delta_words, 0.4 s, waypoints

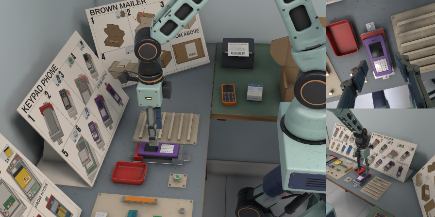R -63 774 897, 1 100 1, 15 -1 99, 62. Camera 870, -3 61 79, 100 5 0

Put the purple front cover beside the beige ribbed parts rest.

R right 4 down 44 near 7 ccw 1
